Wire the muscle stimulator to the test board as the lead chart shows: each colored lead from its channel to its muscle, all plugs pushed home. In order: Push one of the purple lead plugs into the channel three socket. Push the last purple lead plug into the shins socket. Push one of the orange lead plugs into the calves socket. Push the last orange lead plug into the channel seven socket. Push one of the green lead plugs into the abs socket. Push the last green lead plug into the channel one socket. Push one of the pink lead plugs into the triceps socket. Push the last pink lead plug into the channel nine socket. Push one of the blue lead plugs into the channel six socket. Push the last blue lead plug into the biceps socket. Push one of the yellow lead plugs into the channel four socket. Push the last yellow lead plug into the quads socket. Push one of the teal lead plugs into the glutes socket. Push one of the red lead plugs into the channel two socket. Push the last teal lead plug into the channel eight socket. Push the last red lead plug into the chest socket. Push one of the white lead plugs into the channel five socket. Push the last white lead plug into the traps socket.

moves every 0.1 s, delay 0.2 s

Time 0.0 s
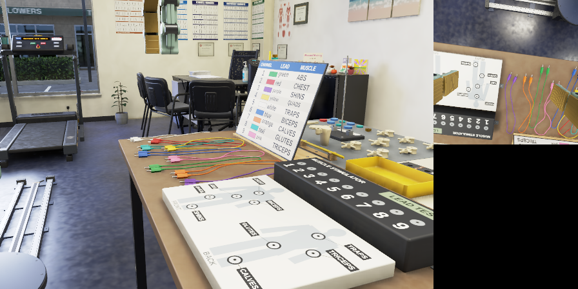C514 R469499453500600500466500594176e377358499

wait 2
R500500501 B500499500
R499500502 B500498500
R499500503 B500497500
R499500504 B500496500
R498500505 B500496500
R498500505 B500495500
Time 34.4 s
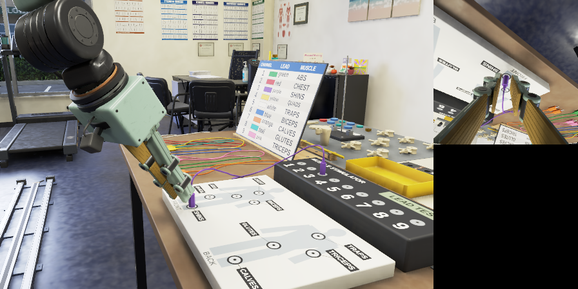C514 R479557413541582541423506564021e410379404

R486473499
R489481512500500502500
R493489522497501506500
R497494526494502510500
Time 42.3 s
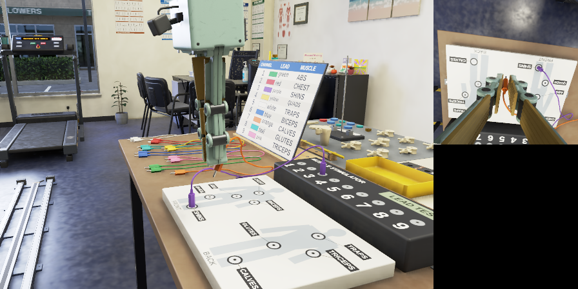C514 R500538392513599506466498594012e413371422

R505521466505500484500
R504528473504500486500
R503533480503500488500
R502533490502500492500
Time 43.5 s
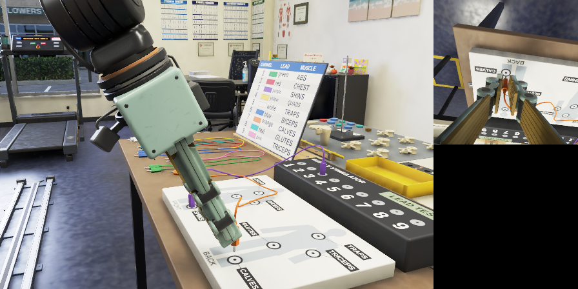C514 R502559372543589516465500594012e413386398

R505500502497500509500
R505500502496500509500
hold
hold
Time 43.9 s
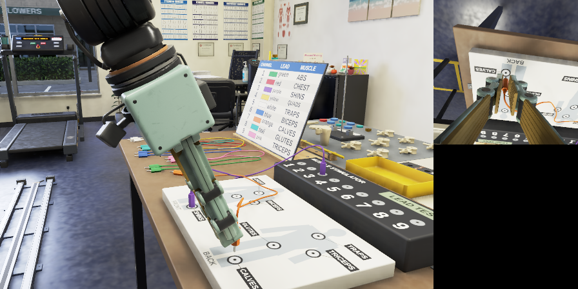C514 R503559372536592514465499594012e415387401

hold
hold
R500503499
R500506499
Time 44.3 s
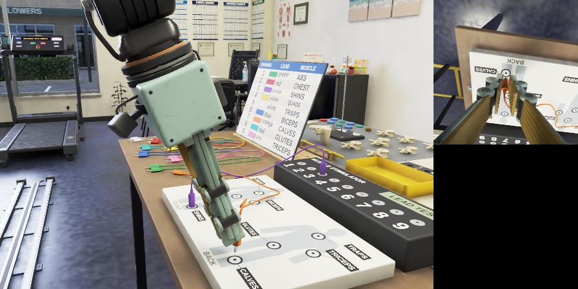C514 R504559372534593512465500594012e416387402

R500508499
R500507500
R500506500
R500505500
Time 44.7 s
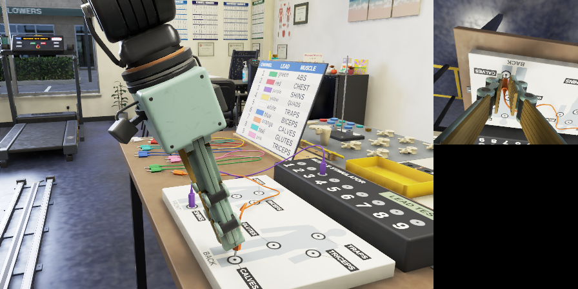C514 R504562372534593513465500594012e417389401

R500505500
R500505500
R500505500
hold
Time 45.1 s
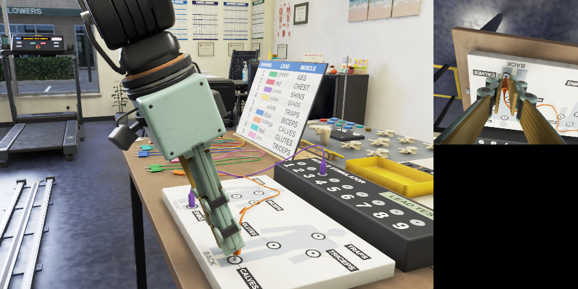C514 R504563372534593513465500594012e417390401

hold
R500501500
R500498500
hold
